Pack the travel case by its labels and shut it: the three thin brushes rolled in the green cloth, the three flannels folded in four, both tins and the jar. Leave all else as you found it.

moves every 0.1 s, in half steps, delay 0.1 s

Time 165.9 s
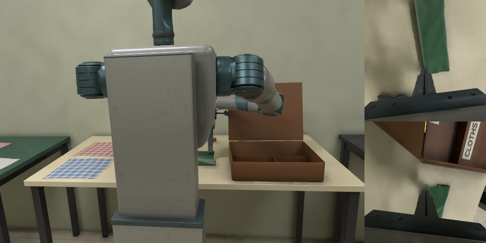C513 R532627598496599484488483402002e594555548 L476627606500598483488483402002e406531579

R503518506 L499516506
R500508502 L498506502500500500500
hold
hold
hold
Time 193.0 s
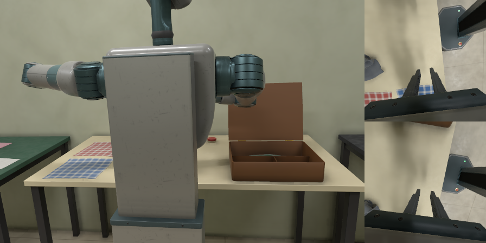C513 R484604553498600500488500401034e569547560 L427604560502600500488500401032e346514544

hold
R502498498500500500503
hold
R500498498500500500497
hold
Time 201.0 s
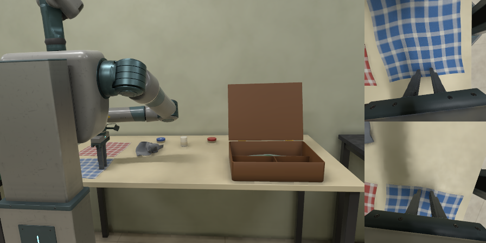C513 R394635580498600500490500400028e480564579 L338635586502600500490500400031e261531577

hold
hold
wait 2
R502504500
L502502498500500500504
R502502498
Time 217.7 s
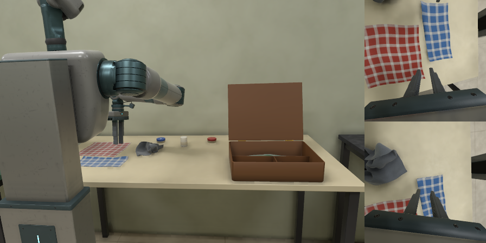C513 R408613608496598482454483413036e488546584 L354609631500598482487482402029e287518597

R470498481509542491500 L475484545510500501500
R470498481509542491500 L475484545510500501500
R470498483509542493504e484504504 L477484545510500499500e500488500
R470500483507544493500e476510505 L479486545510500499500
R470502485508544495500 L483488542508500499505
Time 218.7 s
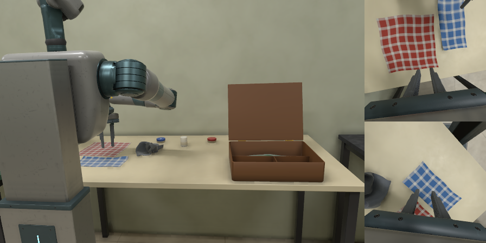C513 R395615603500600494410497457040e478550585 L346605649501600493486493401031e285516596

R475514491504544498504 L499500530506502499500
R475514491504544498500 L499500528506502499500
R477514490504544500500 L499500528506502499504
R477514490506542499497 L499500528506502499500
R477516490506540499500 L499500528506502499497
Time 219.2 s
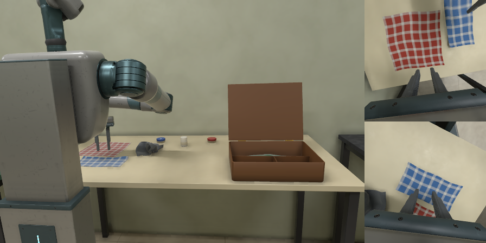C513 R390618602500600497401499488044e473555585 L345606656501600497485497401035e287517597

R479526492504536500500 L499500524
R483536494504530500500 L498500522504500500500
R487548495502520500500 L500500516
R494554497502512500500 L501500510
R498552496 L500500504
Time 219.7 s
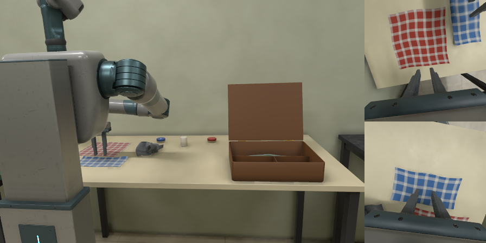C513 R386626600500600500401500511041e469560583 L344607661502600499484499401032e289518598

R500544498 L500500500
R502528498
hold
hold
L502498498
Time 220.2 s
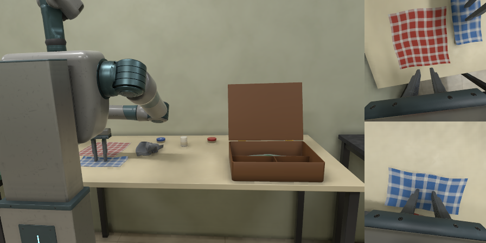C513 R385633601500600500401500512041e468565581 L344607662502600499484500401032e290518599

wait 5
L504496496
hold
hold
hold
hold
R500500498
R500502498
hold
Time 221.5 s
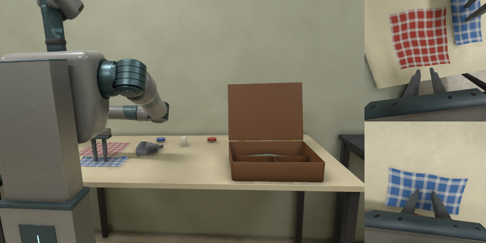C513 R385633601500600500401500512041e468565581 L345607662502600499484500401032e290518599

R502502496
hold
R502502498500500500496
R502502498
R502502498500500500495
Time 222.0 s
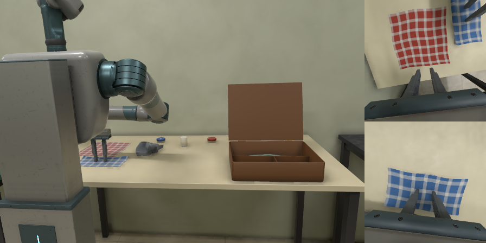C513 R385634600500600500401500512038e468565581 L345607662502600499484500401032e290518599

hold
R502500498500500500495
R502502498
hold
R502504498
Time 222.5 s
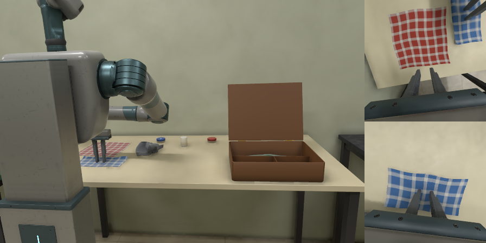C513 R385634600500600500401500512028e468565581 L345607662502600499484500401032e290518599

R502504498500500500493
hold
R502504498500500500496
hold
R502504498500500500494
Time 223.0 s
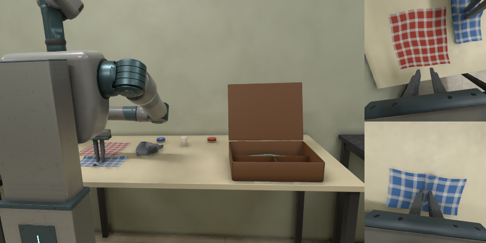C513 R385635600500600500401500512018e468566581 L345607661502600499484500401032e290518599

hold
R502502498500500500497
hold
R502504498500500500497
hold
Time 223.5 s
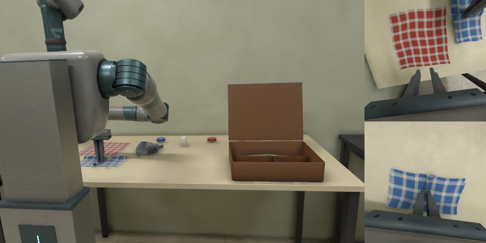C513 R385635600500600500401500512003e468566581 L345607662502600499484500401032e290518599

R502504498500500500497
hold
hold
R502502498500500500504
hold
R502504498
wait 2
R502504498500500500514
R502502498500500500507
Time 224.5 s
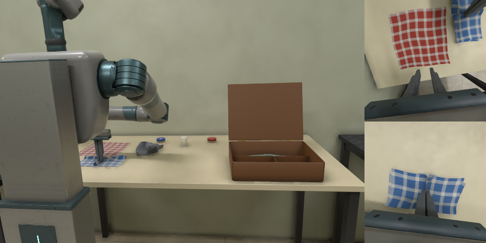C513 R385635600500600500401500512015e468566581 L345607661502600499484500401032e290518599

R502502498500500500497
R502500498
hold
hold
R504502498500500500507
hold
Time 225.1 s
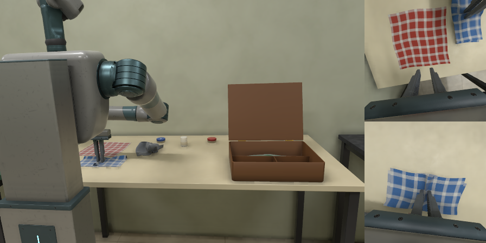C513 R385634600500600500401500512019e468565581 L345607662502600499484500401032e290518599

R504500498
hold
R502500498500500500506
R502502498
R502502498500500500506
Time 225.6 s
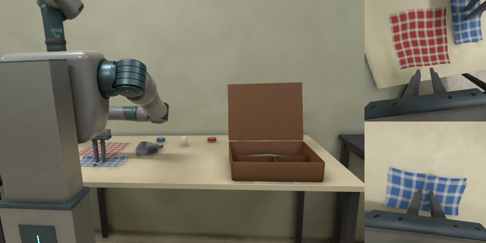C513 R385634600500600500401500512025e468565581 L345607662502600499484500401032e290518599

R502500498
R502500498500500500506
hold
R504502498502500500505
hold
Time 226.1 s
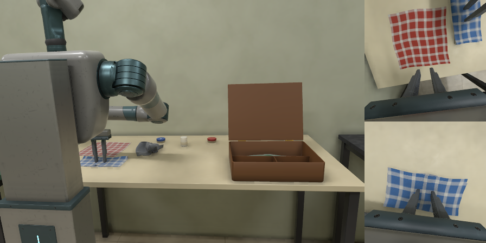C513 R385634600500600500401500512041e468565581 L345607662502600499484500401032e290518599

R504500498
hold
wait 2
R506480497
R512460497498502500496
R531448493498502500497
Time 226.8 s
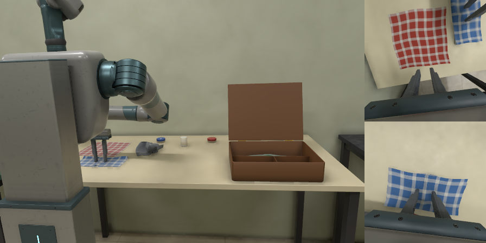C513 R386633600500600500401500512041e468565581 L345607662502600499484500401032e290518599

R553452490498502500497
R573464488
R583478487500500500496 L502498498
R583486487
R575490488
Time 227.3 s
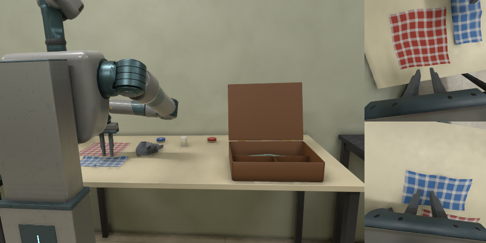C513 R398625599500600500401500513031e479561581 L345607662502600499484500401032e290518599

R565496489
R555502490498500498497
R545508491498500498507
R533512492500500500500
R521510494
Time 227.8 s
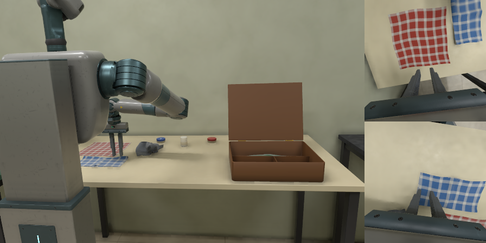C513 R410625597500600499401500513028e492561577 L344607662502600499484500401032e290518599

hold
hold
R502498500
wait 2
R502498498
hold
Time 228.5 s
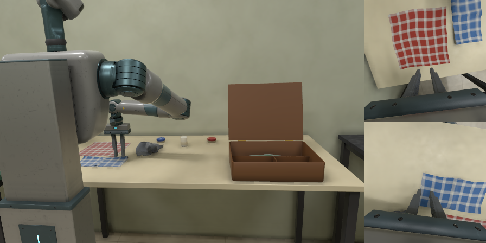C513 R412627597500600500401500513028e494561575 L345607662502600499484500401032e290518599

hold
R504510498500500502500
R508520497500502504500
R510528495
R510526495501504506500
R508522495
R506518497502502504500
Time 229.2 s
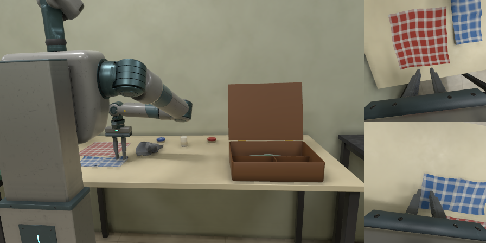C513 R414631596497600500401497514028e497564573 L345607662502600499484500401032e290518599

R504512498
hold
R502500498500500502500
hold
R502498498
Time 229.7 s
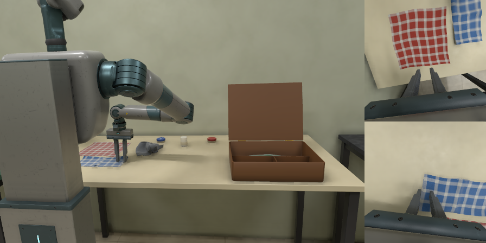C513 R414633596496600501401496515028e498565572 L345607662502600499484500401032e290518599

hold
hold
R500502498
hold
R500502498
R502502498
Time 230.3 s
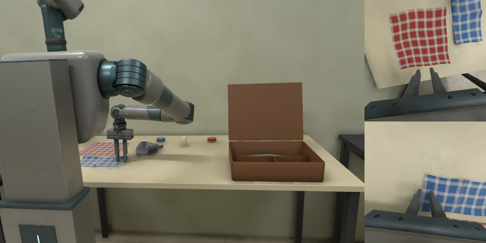C513 R414634596496600500401496515028e498566571 L345607662502600499484500401032e290518599

R502502498
R502502498
R502502498
R500504498500500500496
hold
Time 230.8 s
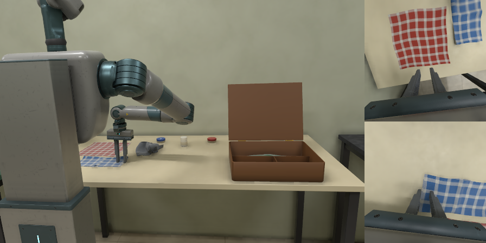C513 R414634596496600500401496515028e498566571 L345607662502600499484500401032e290518599

R498502498500500500495
R496502498
R496502498500500500497
R496504498
R496504498500500500495
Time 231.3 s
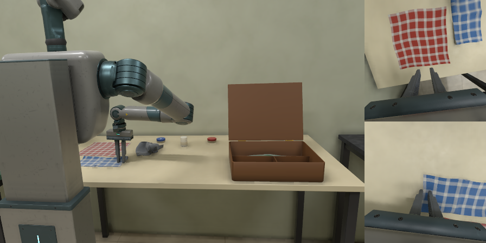C513 R413635596496600500401496515017e497566571 L345607662502600499484500401032e290518599

R496504498
R496502498500500500497
R496502498
R496504498500500500496
R496504498
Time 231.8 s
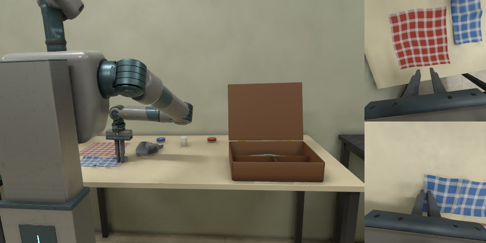C513 R413634597496600500401496515011e496566572 L345607662502600499484500401032e290518599

R496506496500500500497
R494504497
R495506494
R496502496
R496502496500500500497
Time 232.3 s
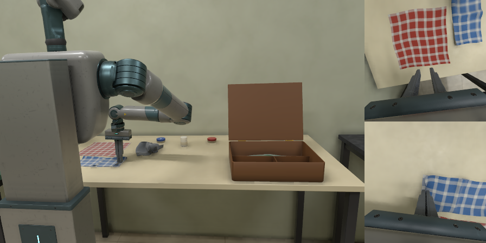C513 R412634597496600501401496515002e495566572 L345607662502600499484500401032e290518599

hold
hold
R500504498500500502504
hold
hold
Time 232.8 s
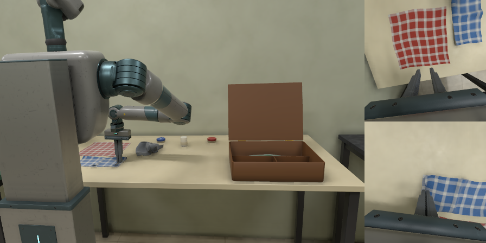C513 R411634597496600501401496515002e495566573 L345607662502600499484500401032e290518599

hold
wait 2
R498492496500500498500
R496478496
R494462497
R492448499500498496500
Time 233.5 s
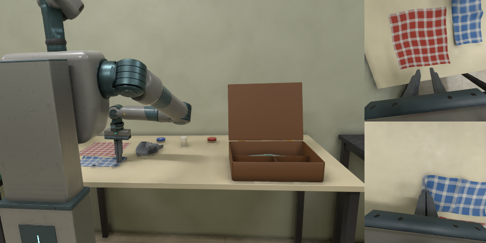C513 R411633597497600500401496515002e495566573 L345607662502600499484500401032e290518599

R490442499
R486442500500498496500
R484444500
R480446500500498498500
R482452500
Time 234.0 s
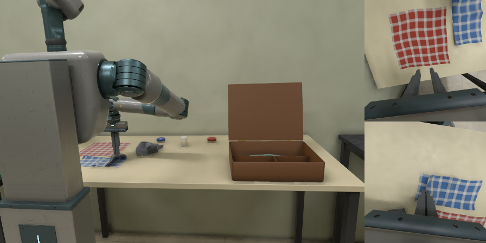C513 R408622597499600500401499514002e491560577 L344607662502600499484500401032e290518599

R484456500
R486464500498498498500
R488468499
R490472499
R494478499
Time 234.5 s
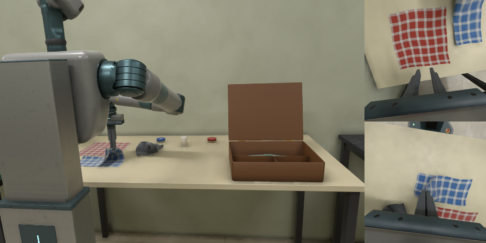C513 R404613597500600499401500513002e487556581 L344607662502600499484500401032e290518599

R496486498
hold
hold
hold
hold
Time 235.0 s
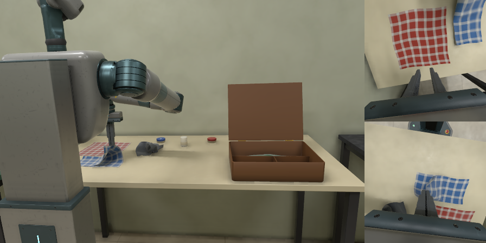C513 R403611598500600499401500512002e486554582 L345607662502600499484500401032e290518599

hold
R508512497502500500500
R516528496502502500500
R522544496
R526552495
R526556495502502500500
R524558495
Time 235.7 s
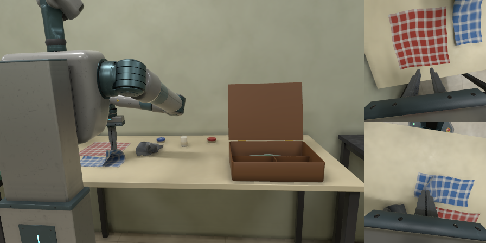C513 R406617597500600500401500513002e488557579 L345607662502600499484500401032e290518599

R520554496
R516550496500502500500
R514544496
R512538497
R508530497
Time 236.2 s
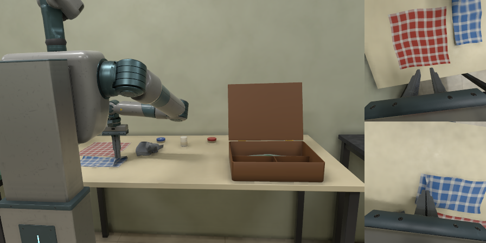C513 R410629597500600500401500514002e492563575 L344607662502600499484500401032e290518599

R506524497
R504514500
hold
hold
hold
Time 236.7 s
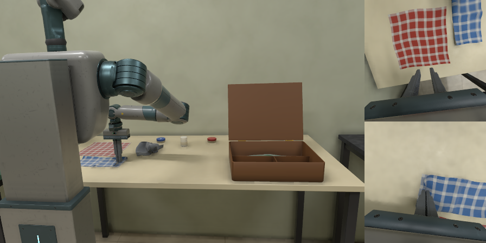C513 R411634597500600500401500515002e492566574 L344607662502600499484500401032e290518599

R502500498500500500514
R502500496500500500506
R504498496500500500494
R504498498
R506500497500500500503
